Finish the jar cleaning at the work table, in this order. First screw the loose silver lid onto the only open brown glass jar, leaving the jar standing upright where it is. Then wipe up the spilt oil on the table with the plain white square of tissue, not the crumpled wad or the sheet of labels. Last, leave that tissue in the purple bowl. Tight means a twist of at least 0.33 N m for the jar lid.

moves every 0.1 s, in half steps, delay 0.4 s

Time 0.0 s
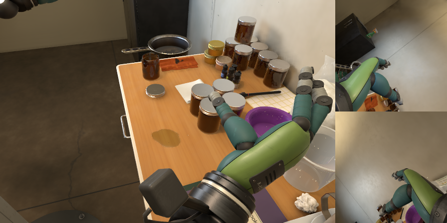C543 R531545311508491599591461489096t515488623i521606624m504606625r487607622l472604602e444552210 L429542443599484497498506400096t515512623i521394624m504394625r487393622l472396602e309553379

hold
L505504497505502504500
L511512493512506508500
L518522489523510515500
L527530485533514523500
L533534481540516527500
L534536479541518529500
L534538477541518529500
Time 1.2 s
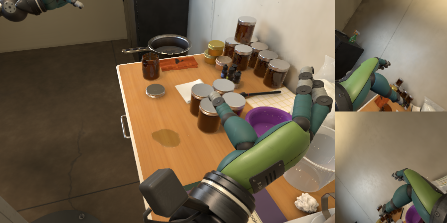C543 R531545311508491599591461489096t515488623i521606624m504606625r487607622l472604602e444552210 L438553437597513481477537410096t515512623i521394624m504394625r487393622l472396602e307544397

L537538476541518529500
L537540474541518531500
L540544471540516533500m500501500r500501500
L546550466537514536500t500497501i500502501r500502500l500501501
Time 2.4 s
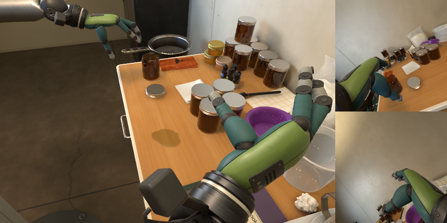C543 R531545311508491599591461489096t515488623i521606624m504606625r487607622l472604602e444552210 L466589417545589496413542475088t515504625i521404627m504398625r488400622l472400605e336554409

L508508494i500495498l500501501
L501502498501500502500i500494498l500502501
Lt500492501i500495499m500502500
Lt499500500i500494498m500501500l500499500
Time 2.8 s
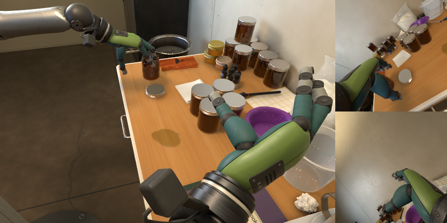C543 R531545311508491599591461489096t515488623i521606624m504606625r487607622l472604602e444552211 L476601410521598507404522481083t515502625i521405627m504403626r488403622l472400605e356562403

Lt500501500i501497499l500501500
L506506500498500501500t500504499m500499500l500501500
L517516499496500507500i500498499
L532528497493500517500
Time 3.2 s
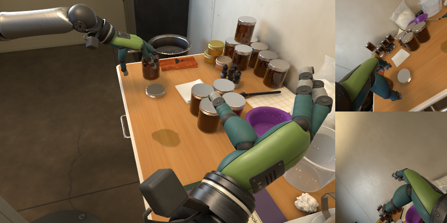C543 R531545310508491599591461489096t515488623i521606624m504606625r487607622l472604602e444552210 L476602409519598509404520482081t515499625i521403627m504404626r488403622l472402606e359563403

L545540495491498522500i500496498
L545546495491498522500t500494501i500494499m500501500
L535548496493500517500t501483501i500499500m500504500
L521546498495500509500t500501500i500497498m500500499
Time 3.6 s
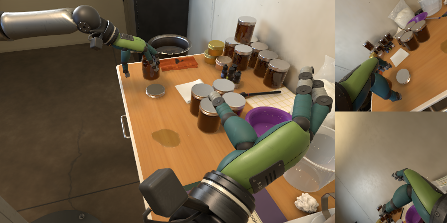C543 R531545311508491599591461489096t515488623i521606624m504606625r487607622l472604602e444552210 L478604409515599506403516481083t515502624i521405627m504404626r488403622l473406607e361563403

L513542500i500500499m500499500
L506528502i500498499
hold
hold
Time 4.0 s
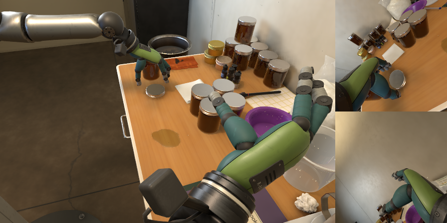C543 R531545311508491599591461489096t515488623i521606624m504606625r487607622l472604602e444552210 L486615408500600500402500480074t515493625i521402627m504406625r488403622l473406608e377562402

L498500499
L500504500
L500508500t500495501i500493499m500501500
L500510500t501485501i500499500m500504500
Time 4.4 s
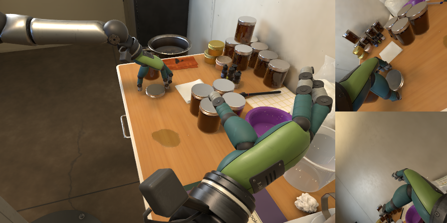C543 R531545311508491599591461489096t515488623i521606624m504606625r487607622l472604602e444552210 L488619408500600500402500480083t515502624i520405627m504404625r488403622l473406608e380562400

L500512500t501476500i500506501m500506500
L500512500t501479500i500509502m500506500
L499512502t499514499i501498498m500496500
L500500500t499521498i501493497
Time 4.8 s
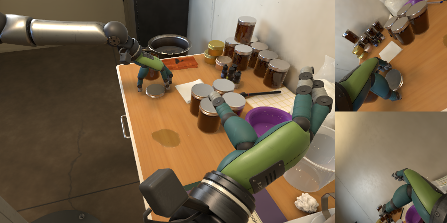C543 R531545311508491599591461489096t515488623i521606624m504606625r487607622l472604602e444552210 L488620408500600500402500480082t515500625i521401626m504404625r488403622l473406608e380562400

Lt499522497i500496497m500496500
Lt500508499i500499499m500499500
Lt500499500
hold
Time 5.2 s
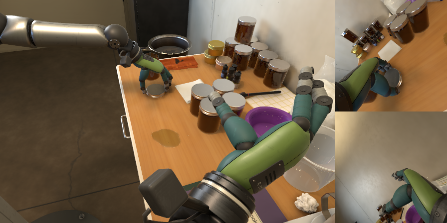C543 R531545310508491599591461489096t515488623i521606624m504606625r487607622l472604602e444552210 L487623408500600500402500480071t515492626i521406627m504406625r488403622l473406607e380563399

hold
L499498502
Lt500496500i500504500m500502499r500503500l500504502
L500498500t500490500i500510500m500508499r500509500l500509502
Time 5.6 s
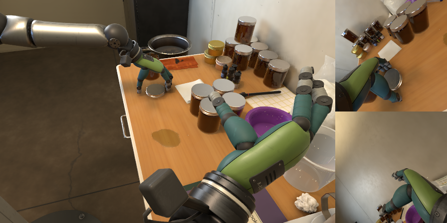C543 R531545311508491599591461489096t515488623i521606624m504606625r487607622l472604602e444552210 L488622408500600500402500480086t515504624i521403625m504403625r488403622l473406607e380563399

Lt500487500i500514500m500512500r500512500l500512501
Lt500487500i500513500m500513500r500512500l500512500
Lt500488500i500513500m500512500r500512500l499503500
Lt500494500i500503500m500501500r500506500
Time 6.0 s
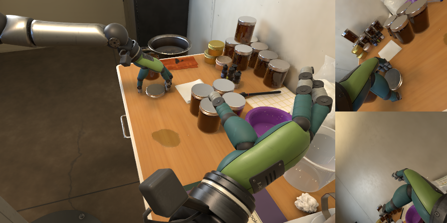C543 R531545311508491599591461489096t515488623i521606624m504606625r487607622l472604602e444552210 L488622408500600500402500480080t515501624i521405625m504405625r488404622l473408608e380563400

Lt500493500r500502500l500497500
Lt501491500i500503500m500501500r500502500l500502500
hold
Lm500503500
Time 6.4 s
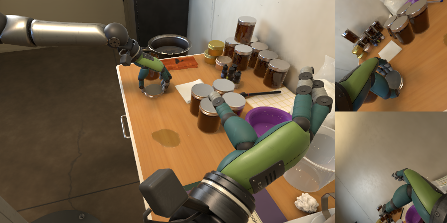C543 R531545310508491599591461489096t515488623i521606624m504606625r487607622l472604602e444552210 L488621408500600500402500480057t515490624i521419625m504417625r488420622l472420609e380563400

Lt500492499i500505500m500504500r500502500l500501500
L500500500t500490499i500505500l500501500
Lt501490499i500506500m500505500r500502500l500502500
Lt501489499i499506499r500502500l500502500
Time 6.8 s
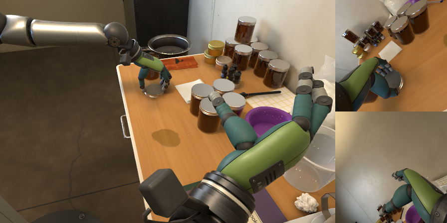C543 R531545310508491599591461489096t515488623i521606624m504606625r487607622l472604602e444552210 L488621408500600500402500480055t515488625i521420625m504416625r488422622l472421609e380563400

Lt501488498i499507499m500505499
L500500500t501487498
Lt501485498i500508499m500505499
Lt501484498
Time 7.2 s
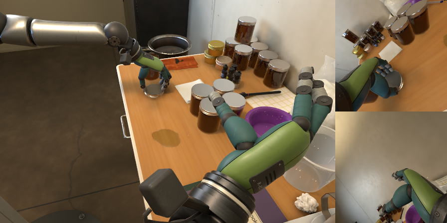C543 R531545310508491599591461489096t515488623i521606624m504606625r487607622l472604602e444552210 L488621408500600500402500480050t515485624i521422626m504418626r488424622l472422609e380562400

hold
Lt501482497i499510499m500506499
Lt501486498i499507499m500504499r500498500l500498500
Lt500499500i500497500m500497500r500490501l501494500
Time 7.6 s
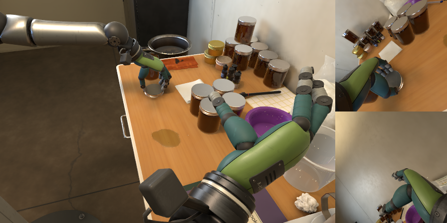C543 R531545311508491599591461489096t515488623i521606624m504606625r487607622l472604602e444552210 L488621408500600500402500480050t515485624i521422626m504418625r488425622l472423609e380562400

Lt500512500i500487500m501490500r500484500l501486499
Lt500517500i500485500m501489500r500484500l500486498
Lt500519500i500487500m500491500r500489499l500491498
Lt500509500l500495498
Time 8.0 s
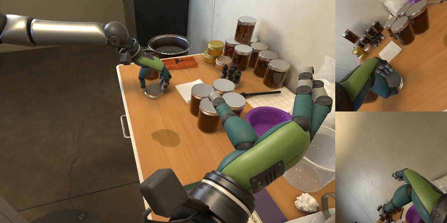C543 R531545311508491599591461489096t515488623i521606624m504606625r487607622l472604602e444552210 L488620408500600500402500480050t515484624i521422626m503417625r488424622l472422609e380562400

Lt500502500
hold
L499504502l500499500
L499512504
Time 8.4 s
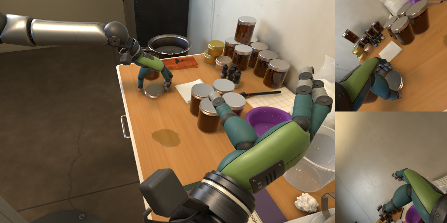C543 R531545311508491599591461489096t515488623i521606624m504606625r487607622l472604602e444552210 L488621408500600500402500480080t515501625i521406626m504406625r488406622l473407608e380562400

L499516504
L499512504
L499506502
L499502502
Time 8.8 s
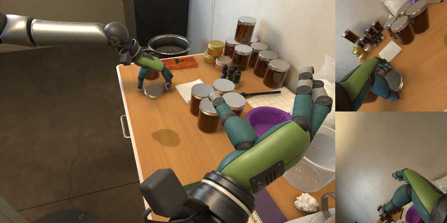C543 R531545311508491599591461489096t515488623i521606624m504606625r487607622l472604602e444552210 L488621409500600500402500480081t515501625i521405626m504406625r488405621l473404607e380562400

hold
Lt500498500i500502500m500503500r500504500l500503501
Lt500492500i500507500m500509500r500509500l500508502
Lt500489500i500510500m500512500r500512500l500510502
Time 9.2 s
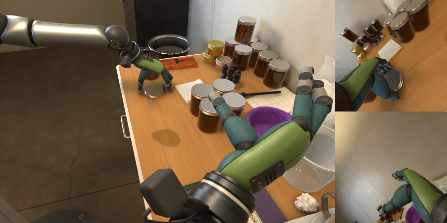C543 R531545310508491599591461489096t515488623i521606624m504606625r487607622l472604602e444552210 L488623409500600500402500480081t515501625i521405626m504406625r488405621l473405607e380563400

Lt500490500i500510500m500512500r500512500l500511501
Lt500490500i500510500m500512500r500512500l500506500
Lt500500499i500499500m500500499r500501500l500501500
Lt501483499i499505500m500503499
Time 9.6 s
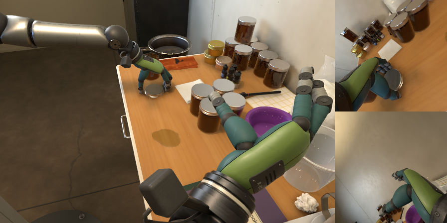C543 R531545310508491599591461489096t515488623i521606624m504606625r487607622l472604602e444552210 L488623409500600500402500480072t515497625i521410626m504410625r488411621l473411609e380563400

Lt502467495i499512498m500506498
L500502500t503459492i499519498m501511499
Lt502462492i499520497m501512498
Lt502460490i499524496m501517497r500504500l500504500
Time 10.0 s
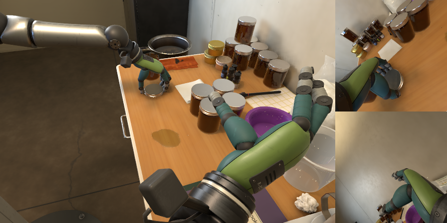C543 R531545310508491599591461489096t515488623i521606624m504606625r487607622l472604602e444552210 L488623409500600500402500480064t515495624i521415626m504416625r488421622l473418609e380563400

hold
hold
L501476498500488500500i499524497r500505499
L501448498500476500500
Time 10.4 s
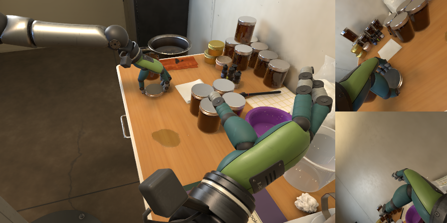C543 R531545310508491599591461489096t515488623i521606624m504606625r487607622l472604602e444552210 L487623409500600500402500480060t516489624i521415625m504414625r488418621l473417609e380563400

L502420494500466500500
L501402496500454500500
L499402502502446501500
L499414510500440500500e533500481
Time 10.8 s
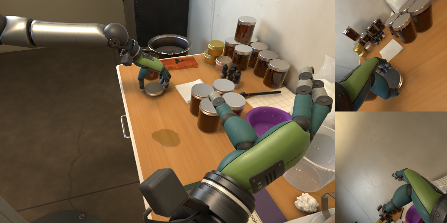C543 R531545311508491599591461489096t515488623i521606624m504606625r487607622l472604602e444552210 L487620409500600500403500474060t516490625i521416625m504415625r487421621l473421609e380563399

L498450527500438500500e535492496
L495480542500436500500e536486507
L495498549499436502500e536482511
L495502551499434502500e541478517
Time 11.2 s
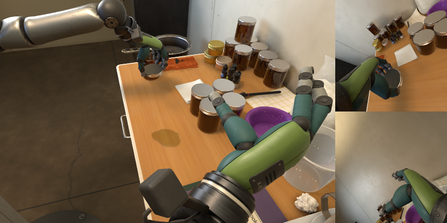C543 R531545310508491599591461489096t515488623i521606624m504606625r487607622l472604602e444552210 L487600409500600500419500442060t516490625i521416625m504415625r487421621l473421609e382565393

L495502551500434500500e542474519
L493502550502436501500e543474515
L492502552502436501500e550476501
L494504548500438500500t501460490r501504500e553478491
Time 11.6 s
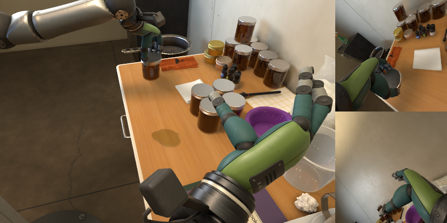C543 R531545311508491599591461489096t515488623i521606624m504606625r487607622l472604602e444552210 L486596419500600499456499410060t516490625i521416625m504415625r487421621l473421609e389563394

L495504538500450500500
L496502526500466500500
L498500514500480500500
hold
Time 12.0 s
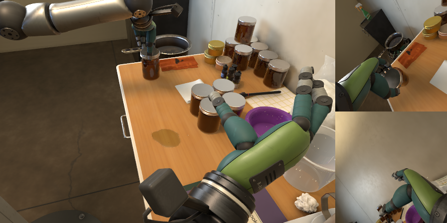C543 R531545311508491599591461489096t515488623i521606624m504606625r487607622l472604602e444552210 L484597430500600500504500400060t516490625i521416625m504415625r487421621l473421609e399557396

hold
hold
L503510503
L505518506
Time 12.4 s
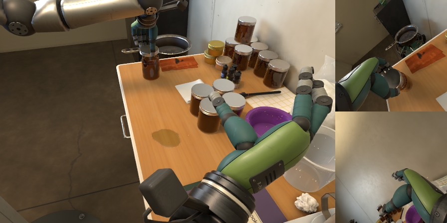C543 R531545311508491599591461489096t515488623i521606624m504606625r487607622l472604602e444552210 L484597435500600500527500404060t515490625i521416625m504415625r487421622l473421609e406554395

L503520505
L501516502
L500510500
hold
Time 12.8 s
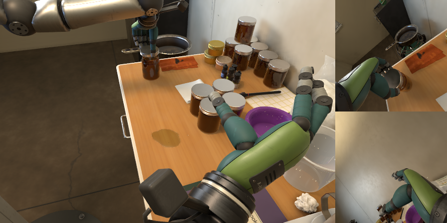C543 R531545311508491599591461489096t515488623i521606624m504606625r487607622l472604602e444552210 L484598435500600500527500404060t515490625i521416625m504415625r487421622l473421609e406554395

Lt500460490
hold
hold
L500504500
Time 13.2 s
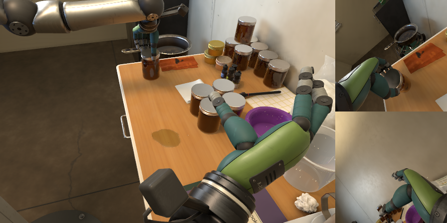C543 R531545311508491599591461489096t515488623i521606624m504606625r487607622l472604602e444552210 L485601436500600500527500404060t515490625i521416625m504415625r487421622l473421609e407554394

L500508500
L500510500
L500512500
L500512500
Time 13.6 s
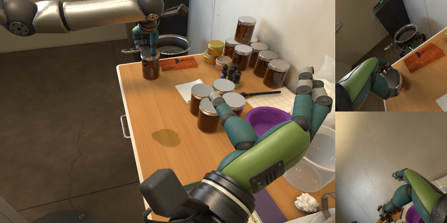C543 R531545311508491599591461489096t515488623i521606624m504606625r487607622l472604602e444552210 L485601436500600500527500404060t514490624i521416625m504415625r487421622l473421609e407554394

Lt503459490m501516498r501505499
hold
L498512499
hold
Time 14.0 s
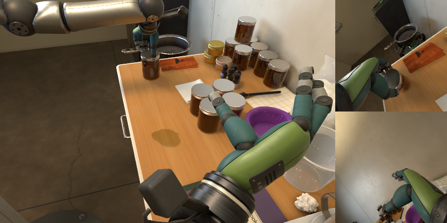C543 R531545310508491599591461489096t515488623i521606624m504606625r487607622l472604602e444552210 L485602436501600500527500404059t513490624i521416625m504415625r487421622l473421609e407554394

Lt505459490
hold
hold
L498498499
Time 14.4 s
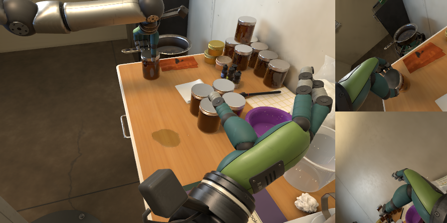C543 R531545310508491599591461489096t515488623i521606624m504606625r487607622l472604602e444552210 L485602436501600499527499404059t513490624i521416625m504415625r487421621l473421609e407554394

L499494498
L499496498
L499498496
L499502498
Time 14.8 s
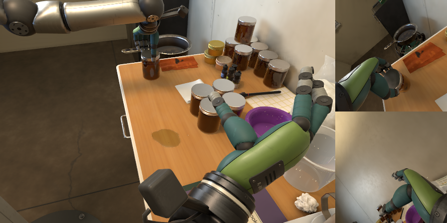C543 R531545310508491599591461489096t515488623i521606624m504606625r487607622l472604602e444552210 L485602436501600499526499404059t513490624i521416625m504415625r488421621l473421609e407554394

L501506498
L500508500
L500506500
L500508500
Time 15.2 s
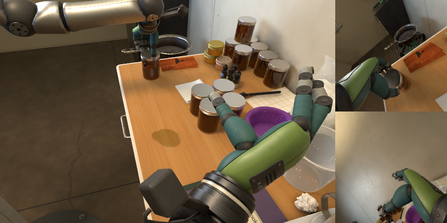C543 R531545311508491599591461489096t515488623i521606624m504606625r487607622l472604602e444552210 L485602435500600500527500404060t515490624i521416625m504415625r488421621l473421609e407554394

hold
hold
L499500498
L499496498
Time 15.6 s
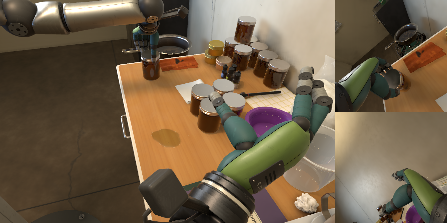C543 R531545310508491599591461489096t515488623i521606624m504606625r487607622l472604602e444552210 L485602435500600500527500404060t515490624i521416625m504415625r488421621l473421609e407554394

L499496502
hold
L501500502
L499504502
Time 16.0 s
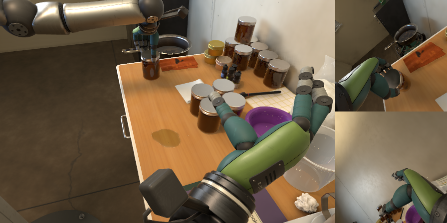C543 R531545311508491599591461489096t515488623i521606624m504606625r487607622l472604602e444552210 L484602435500600500526500404060t515490625i521416625m504415625r488421621l473421609e407554394

L500506500
L500508500
L500508500
L500506500
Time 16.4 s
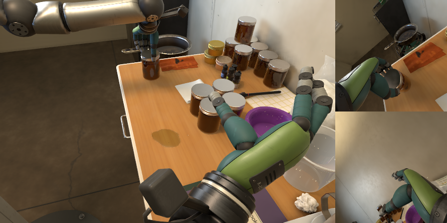C543 R531545311508491599591461489096t515488623i521606624m504606625r487607622l472604602e444552210 L485602435500600500527500404060t515490625i521416625m504415625r488421621l473421609e407554394

hold
hold
L499510498
L497518497500504500500
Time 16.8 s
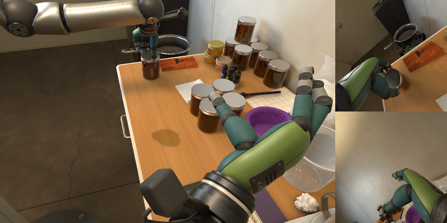C543 R531545311508491599591461489096t515488623i521606624m504606625r487607622l472604602e444552210 L484603435500600500527500404060t515490625i521416625m504415625r488421621l473421609e407554394

L495518496499522502500
L495518496499546502500
L497518497499564502500
L496518499499576502500e425516540
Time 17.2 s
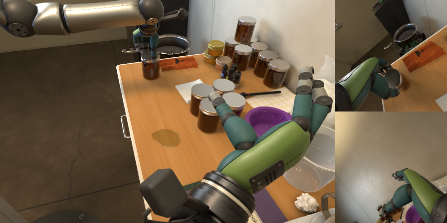C543 R531545310508491599591461489096t515488623i521606624m504606625r487607622l472604602e444552210 L485604435501600500526500403059t515490624i521416625m504415625r488421621l473421609e407554394

L494518498499586502500e419506553
L494516498499594502500e417496558
L494516498500602500500e423482566
L494516498500606500500
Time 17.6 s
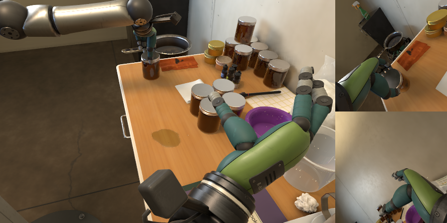C543 R531545310508491599591461489096t515488623i521606624m504606625r487607622l472604602e444552210 L485604435500600500490500401059t516490624i521416625m504415625r488422621l473421609e398557397

L494516498500602500500
L496516501500596500500
L496516501498590501500
L496516501498582501500
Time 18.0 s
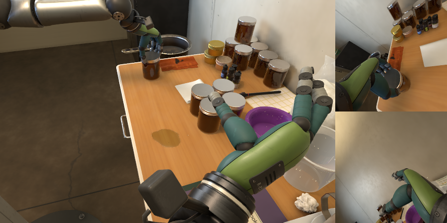C543 R531545310508491599591461489096t515488623i521606624m504606625r487607622l472604602e444552210 L484604435500600501426500432059t516490624i521416625m504415625r488422621l473421609e382556410

L496516501500580500500
L496516501500580500500
L496516501499576502500t500458489
L496516501499566502500
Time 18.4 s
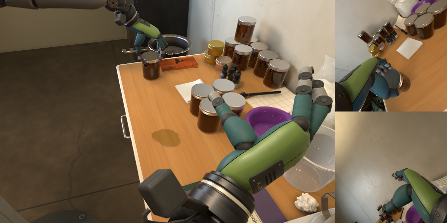C543 R531545310508491599591461489096t515488623i521606624m504606625r487607622l472604602e444552210 L484605434499600500400499496059t516491624i521416625m504416625r488422621l473421609e377545423

L496514499498552501500
L496514499498528501500
Lt499459489
hold
